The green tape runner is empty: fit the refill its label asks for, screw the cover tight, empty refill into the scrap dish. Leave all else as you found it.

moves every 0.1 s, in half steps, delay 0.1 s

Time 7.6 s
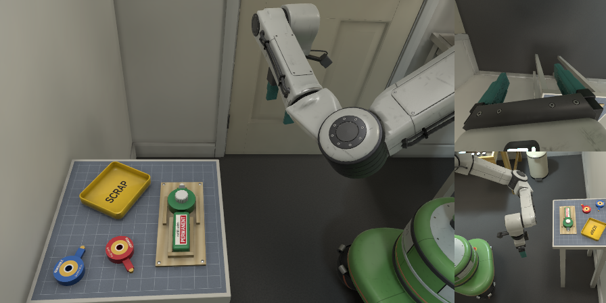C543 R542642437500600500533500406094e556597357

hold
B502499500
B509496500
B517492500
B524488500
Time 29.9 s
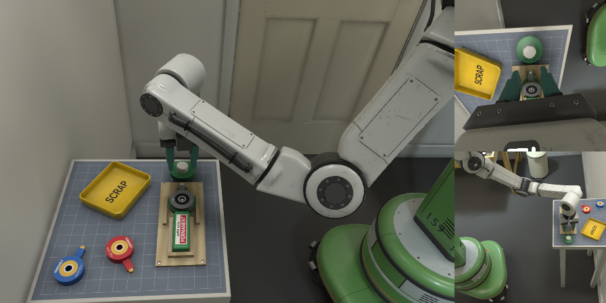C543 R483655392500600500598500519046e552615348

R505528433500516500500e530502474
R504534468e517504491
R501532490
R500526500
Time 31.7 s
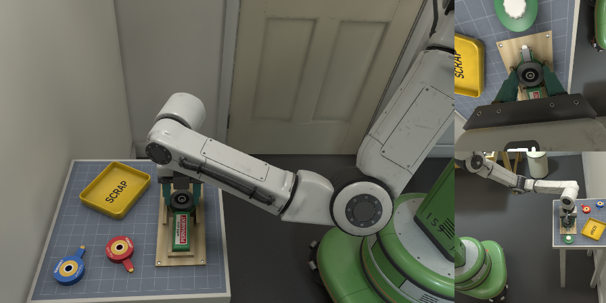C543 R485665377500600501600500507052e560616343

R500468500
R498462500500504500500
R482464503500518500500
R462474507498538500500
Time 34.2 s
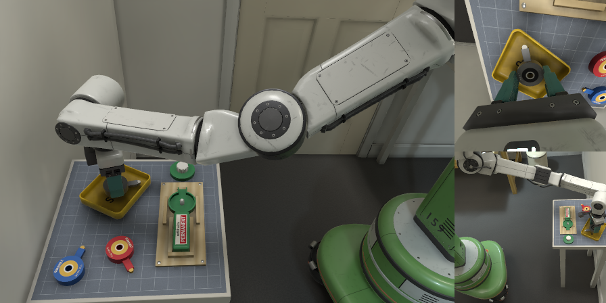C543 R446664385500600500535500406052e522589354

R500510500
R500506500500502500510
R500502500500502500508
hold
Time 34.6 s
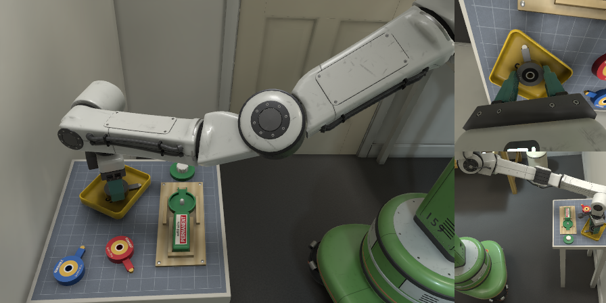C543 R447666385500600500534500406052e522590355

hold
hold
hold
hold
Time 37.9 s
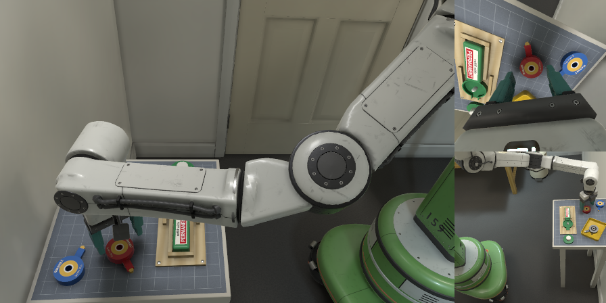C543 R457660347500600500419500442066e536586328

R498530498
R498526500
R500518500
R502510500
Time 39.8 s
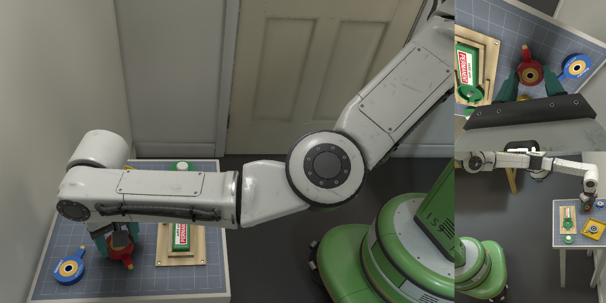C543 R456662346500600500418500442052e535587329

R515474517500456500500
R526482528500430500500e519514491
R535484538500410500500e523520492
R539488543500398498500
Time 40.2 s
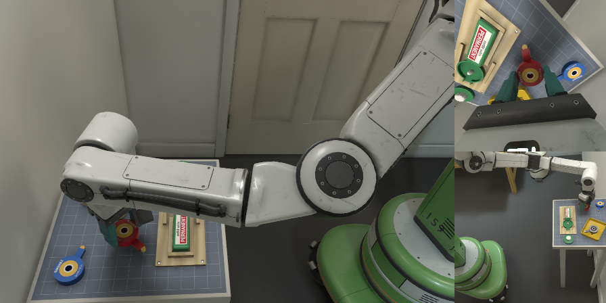C543 R460657351500600500446500416052e538588327

R541490543500394498500
R541492543500394500500
R541494543500396500500e531544516
R541498545500396500500e530544520
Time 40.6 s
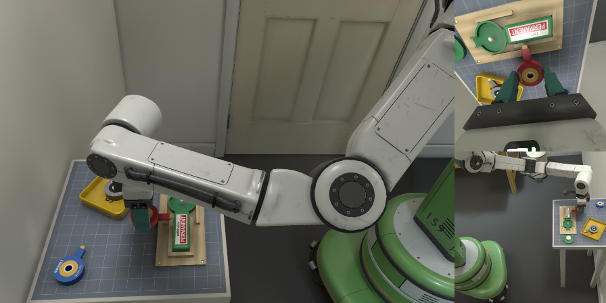C543 R469655360500600500517500402052e545596328

R541500543500396500500e530546528
R539500543502394500500e533550534
R539502545502394500500e533550540
R539506543500398500500
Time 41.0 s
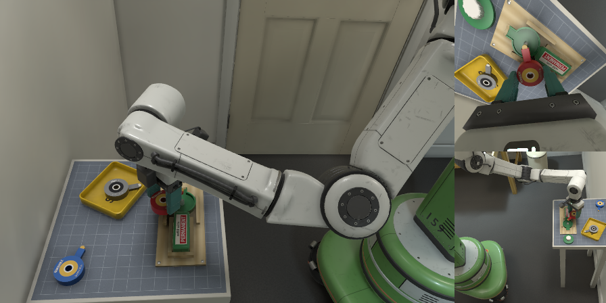C543 R477655369500600500580500440052e551605333

R537508541500404500500
R530510532500422498500
R522510522500444498500
R511512511500470500500
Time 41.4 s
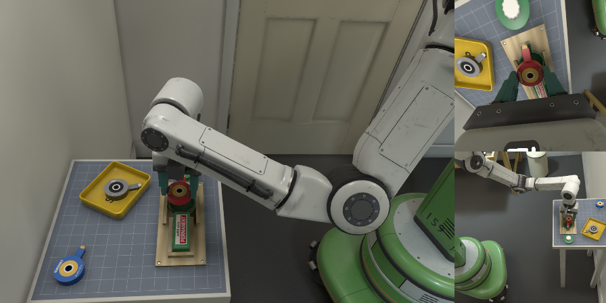C543 R484657376500600500600500498052e558615343

R504514506
R500510500500498500500
R500506500
hold
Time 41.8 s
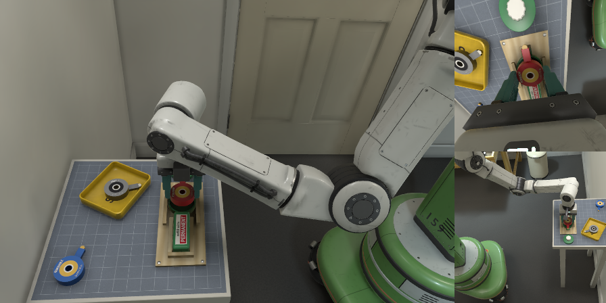C543 R485659377500600500600500507052e560618346

hold
R500500500
Re498496494
hold
hold
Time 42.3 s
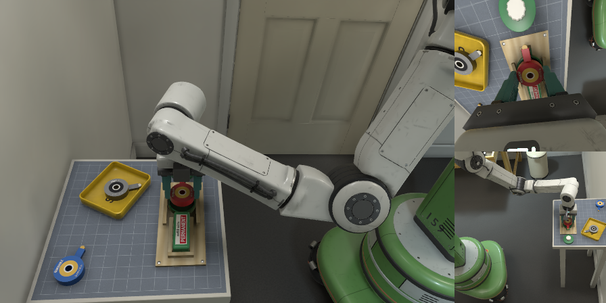C543 R485659377500600500600500507052e560618345

hold
R500504500
R500506500
R500510500
R500514500
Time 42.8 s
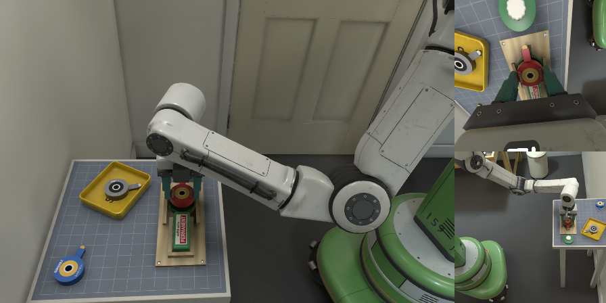C543 R485660377500600500600500507052e560617345

R500516500
R500516500
R500514500
R500512500
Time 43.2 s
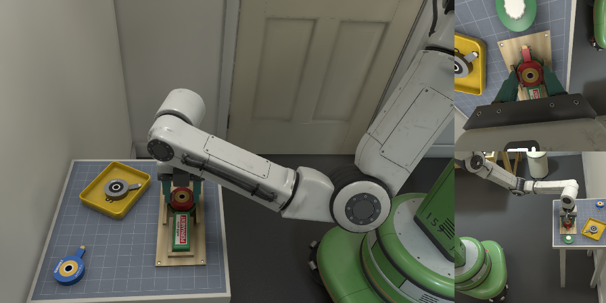C543 R485663377500600500600500507052e561618346

R500508500
hold
hold
R500502500500498500510
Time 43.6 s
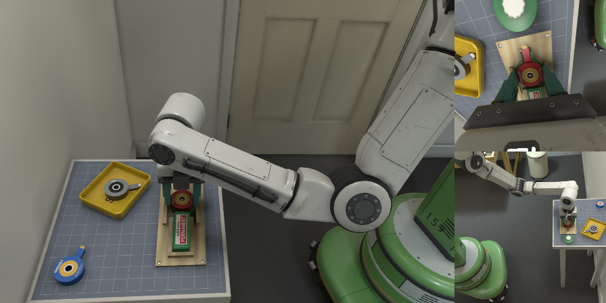C543 R485665377500600500600500507052e561619346

R500502500500498500509
hold
hold
hold
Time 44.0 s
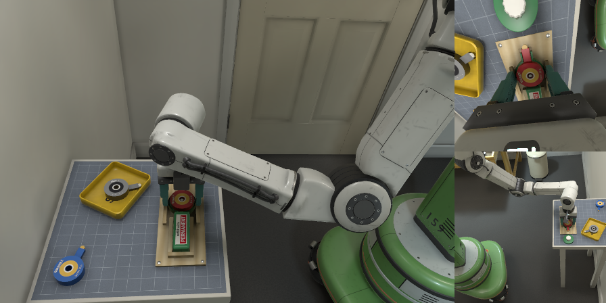C543 R485665377500600500600500508061e562619347

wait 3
R500490500
R500480500
R500468500
R500462504500498500483
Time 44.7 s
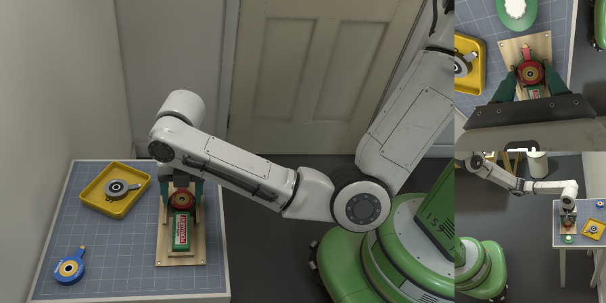C543 R485663377500600500600500508061e561618346

R498456530500484500500
R496458560500464500500e468496522
R493470595500438500500e461500545
R492486609500422500500e461504563
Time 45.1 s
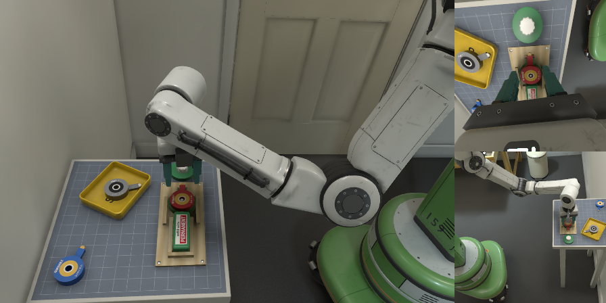C543 R484654385500600500597500525046e557617348

R493502599500430500500
R495512571500448500500
R497518536500470500500
R499522514
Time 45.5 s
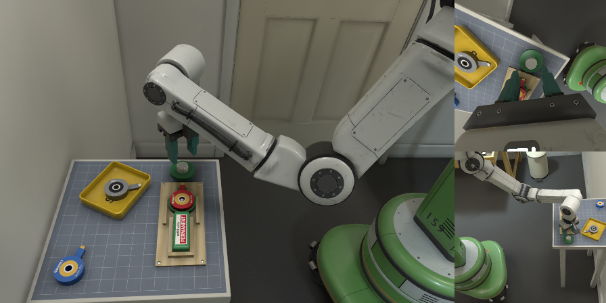C543 R483655403500600500576500565044e551618360

R500518500
R500510500
R500504500
R500502500
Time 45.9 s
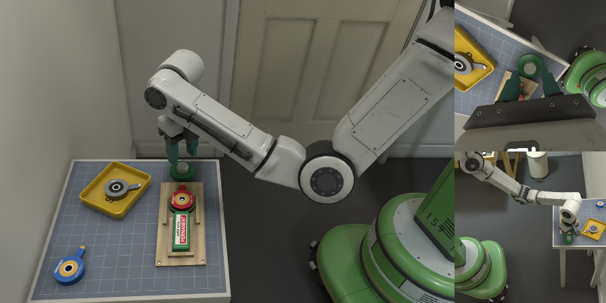C543 R483658404500600500575500566044e552619361

hold
hold
R500512500
R500526500500500500496
R500532500
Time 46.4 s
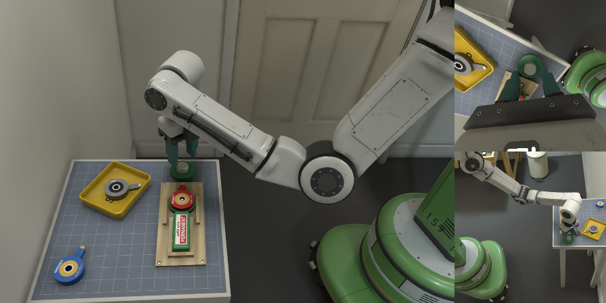C543 R483659404500600500575500566044e552619361

R500532500
R500524500
R500516500
hold
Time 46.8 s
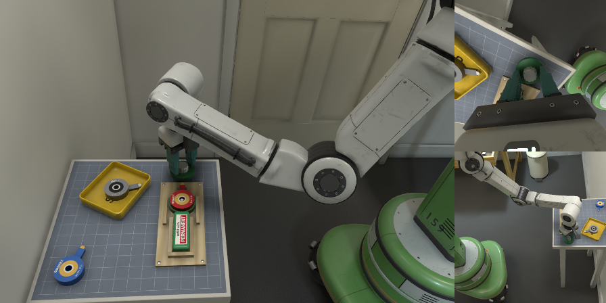C543 R483666404500600500575500566040e554621363

hold
hold
R500500500500500500477
hold
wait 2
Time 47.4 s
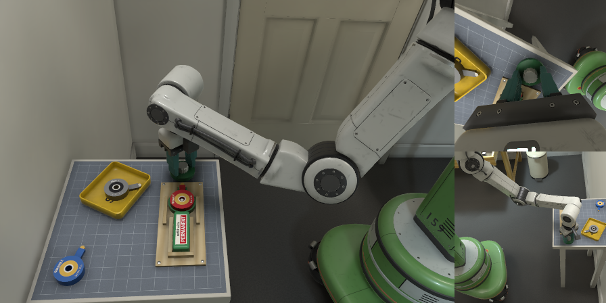C543 R482667404500600500575500566040e554621363

hold
hold
hold
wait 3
R500488500
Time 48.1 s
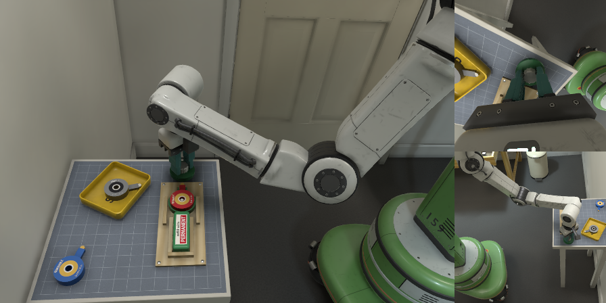C543 R482667404500600500575500566027e554621363

R502478500
R500464500e489492491
R500454496500498500500e487490487
R502452470500484500500e499494484
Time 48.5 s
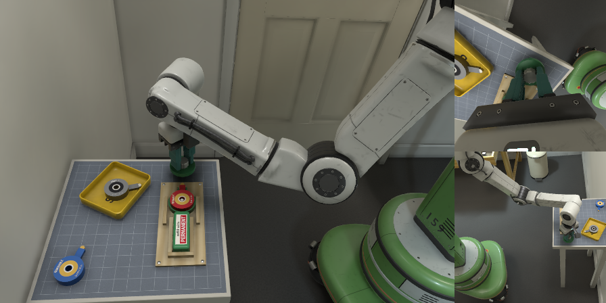C543 R482661404500600500575500566027e553620362

R506460439500466500500e519504481
R509474407500444500500e535512479
R510490391500430500500e543516483
R509504403500436500500
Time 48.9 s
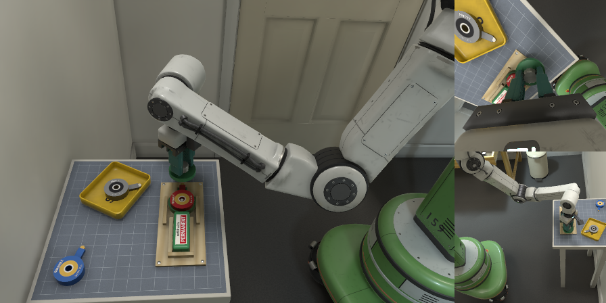C543 R484654390500600500552500585027e556621358

R507516431500452498500
R503518464498474498500
R501516486498490500500
R500512498
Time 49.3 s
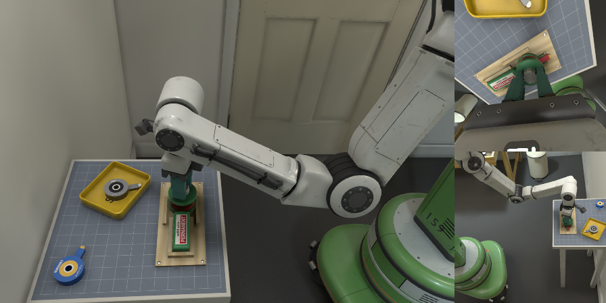C543 R485657377500600500525500597027e562623357

R500508502
hold
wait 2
R500502500
R498506500
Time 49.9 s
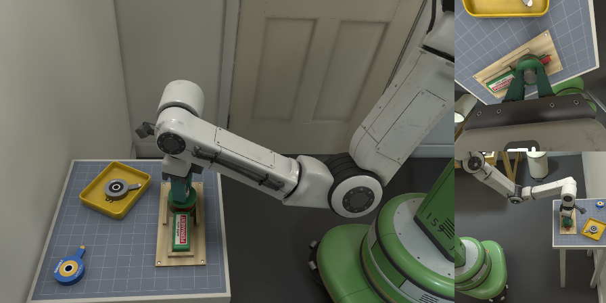C543 R485659377500600500525500597027e563623358

R498510500
R500510500500502500500
R500510500500510500500
R500508500500522500500
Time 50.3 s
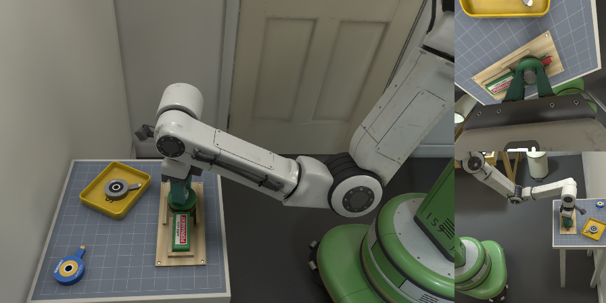C543 R485660377500600500526500597027e563624358

R500508500500548500500
R500506502500572500500e498494478
R500506502500594500500
R502506502500608500500
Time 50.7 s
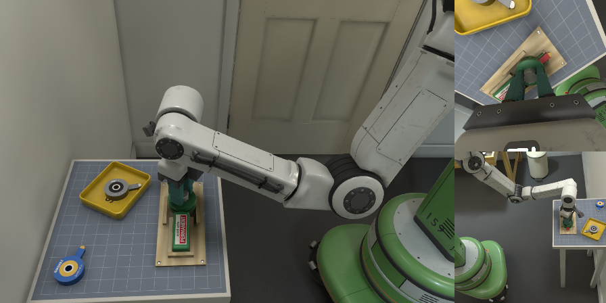C543 R485661377500600500554500584027e563623356

R502506502500616500500e495484462
R502504502500618500500
R502504502500616500500
R502502502500616500500e487474457
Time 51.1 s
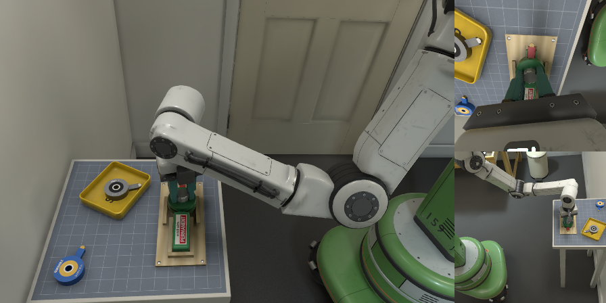C543 R485661377500600500598500520027e561620349

R502502502500614500500
R502502500500610500500
R502502500500608500500e483468459
R502502500500608500500
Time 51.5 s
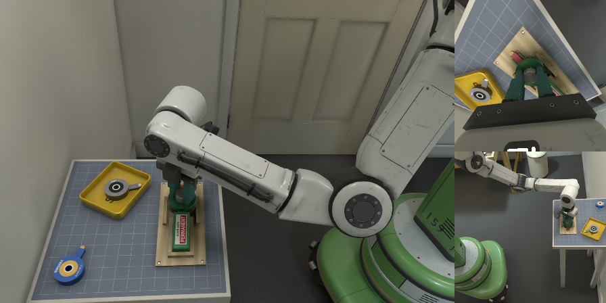C543 R485662377500600500582500443027e559614340

R500502500500608500500
R500502500500608500500
R500502500500608500500e479460465
R500502500500606500500
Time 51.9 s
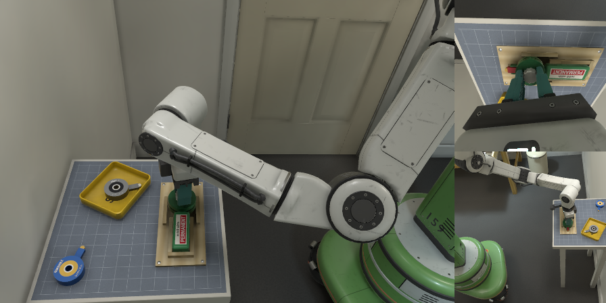C543 R485662377500600500518500402027e555607332

R500502500500606500500
R500502500500608500500
R500502500500608500500e476460474
R500502500500608500500
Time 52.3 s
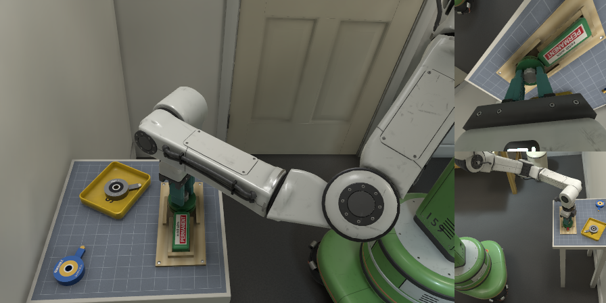C543 R485662377500600500445500417027e551599326

R500502500500606500500
R500502502500606500500
R500502502500608500500e477460488
R500502502500608500500
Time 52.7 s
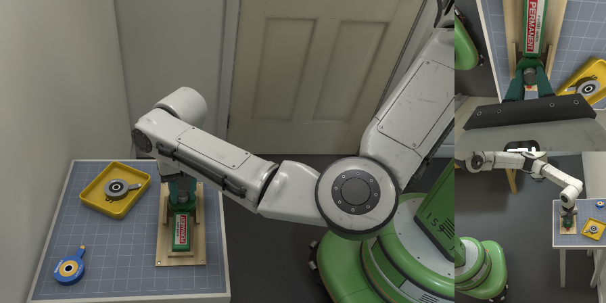C543 R485662377500600500402500478027e546591322

R500502502500608500500
R500502502500608500500
R500502502500608500500
R500502502500606500500e480466495
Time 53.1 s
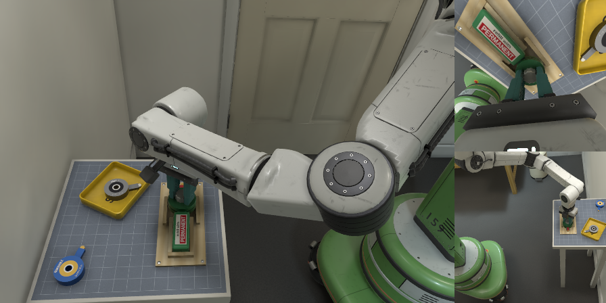C543 R485662377500600500415500553027e542584320

R500502502500606500500
R500502502500608500500
R500502502500608500500
R500502502500608500500
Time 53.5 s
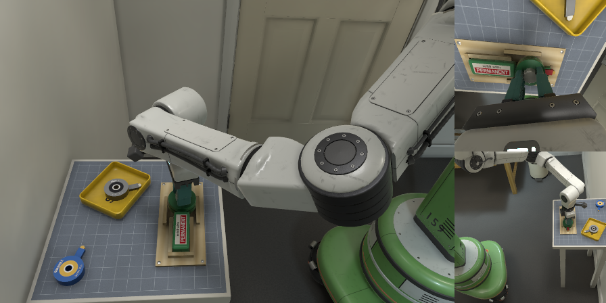C543 R485662377500600500476500597027e538577319

R500502502500608500500e482472501
R500502502500600500500
R500502502500564500500
R500502502500526500500
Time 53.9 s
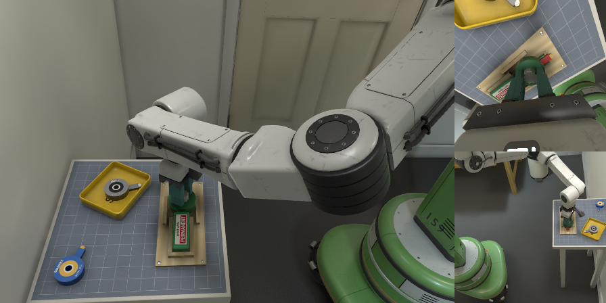C543 R485662377500600500549500587027e535572319

hold
hold
R500502500500500500510
R500502500500498500509
hold
